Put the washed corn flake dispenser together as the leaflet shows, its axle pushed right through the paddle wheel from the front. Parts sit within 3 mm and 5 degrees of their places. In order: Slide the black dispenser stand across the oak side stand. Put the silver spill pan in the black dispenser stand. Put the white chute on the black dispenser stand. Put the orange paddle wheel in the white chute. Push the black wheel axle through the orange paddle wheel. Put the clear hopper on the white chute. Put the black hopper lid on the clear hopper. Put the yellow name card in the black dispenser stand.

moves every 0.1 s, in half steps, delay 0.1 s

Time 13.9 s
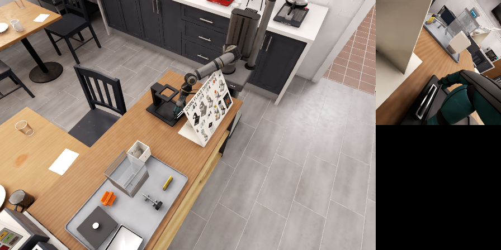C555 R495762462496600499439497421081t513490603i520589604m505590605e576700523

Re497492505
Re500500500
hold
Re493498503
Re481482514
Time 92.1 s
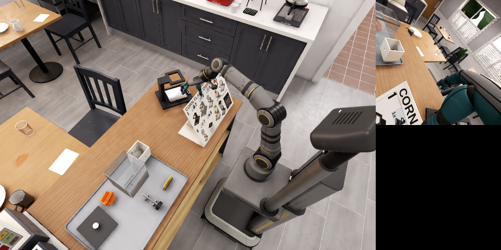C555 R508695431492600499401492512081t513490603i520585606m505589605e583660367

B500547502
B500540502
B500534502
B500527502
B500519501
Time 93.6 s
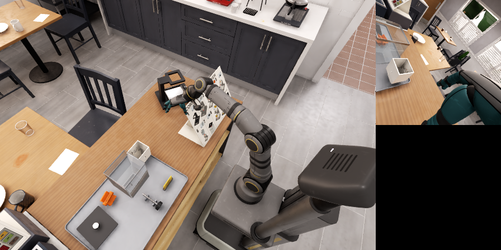C555 R489698406492600499401492514081t513490603i520585606m505589605e569660346

R402566449501524496500
R399570446499524497500
R399570446499524497500
R399570446499524497500
R398570447501526496500
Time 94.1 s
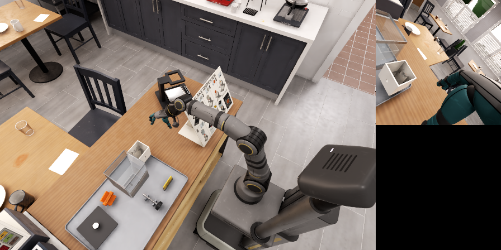C555 R468713395496600500405496531081t513490603i520585606m505589605e559663346

R398570447501526496500
R400570448502524497500
R404568449501524498500
R418558458501520498500
R435546467500516500500
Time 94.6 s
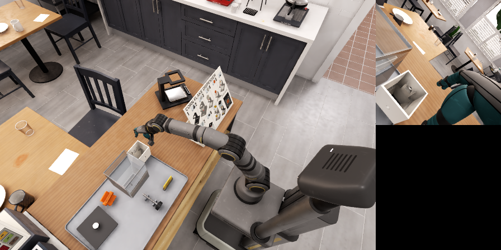C555 R447728384500600500412500548081t513490603i520585606m505589605e541673342

R461526479500510500500
R482512491
hold
hold
hold
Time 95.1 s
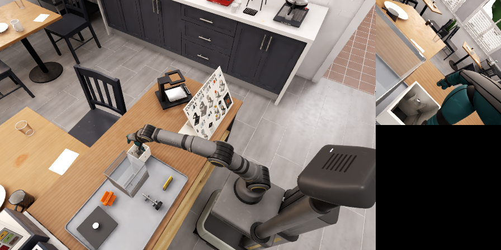C555 R440732380500600500415500553081t513490603i520585606m505589605e537678341

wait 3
R501496503
hold
hold
R502500501
hold
hold
R502510504491500506500
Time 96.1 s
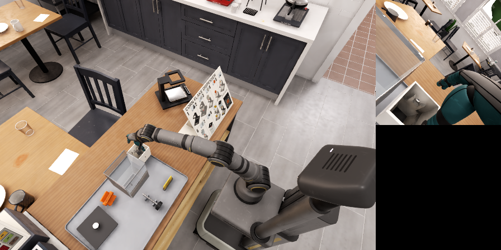C555 R440732380500600500415500553081t513490603i520585606m505589605e537677341

R502522504482500510500
R504546505478500512500
R504562505480500513500
R502568504
R501558503492500504500
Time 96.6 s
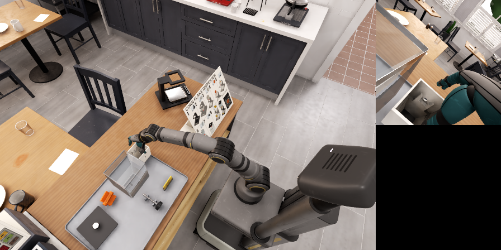C555 R440742381492599488415500553081t513490603i520585606m505589605e538677345

R502538501
hold
Ri501504499
Ri500504499
hold
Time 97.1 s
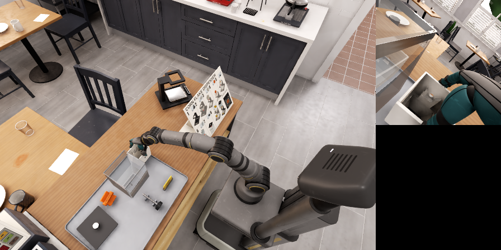C555 R440746381492599487415500553081t513489603i520589604m505589605e537678346

hold
Ri500499500
hold
R498500499
hold
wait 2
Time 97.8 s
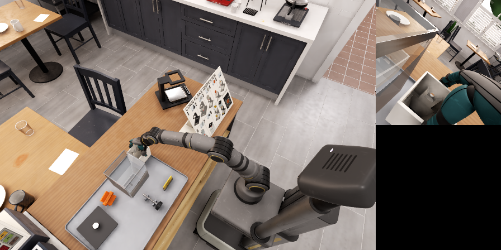C555 R440747380492599487415500553081t513489603i520589604m505589605e537678346

hold
Ri500491501m500495500
hold
Ri500492501m500495500
Ri500500501m500495500
Rm500495500
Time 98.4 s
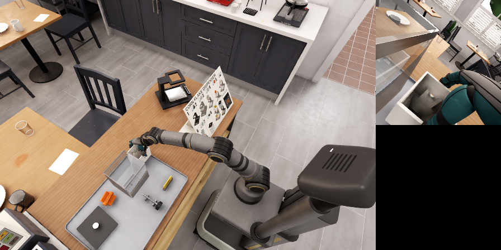C555 R440747380492599487415500553081t513488603i520583605m505583605e537679346

Rm500495500
Rt500508502i500493501m500498500
Rt500517504i499489501m500495500
Rt500524504i499487501m500491500
Rm500490500
R501490503t501523504i499486501m500487500
R501476503
